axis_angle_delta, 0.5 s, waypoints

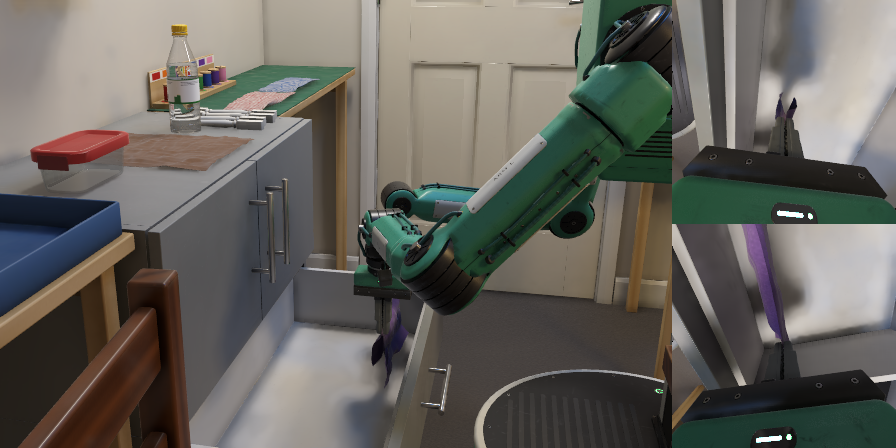R 481 -227 443, 0 0 -100, 100 0 0, 2. L 479 -30 448, 0 0 -100, 100 0 0, 2. Base. Camera 258 1330 1127, 21 -92 -32, -97 -23 0

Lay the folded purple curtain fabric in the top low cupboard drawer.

right position: 9.3 -0.1 -7.4; rotation: 0.13 0.91 0.40 0.2; gripper: 0.0
left position: 9.3 0.0 -7.7; gripper: 0.0
base: 0.0 0.0 0.0
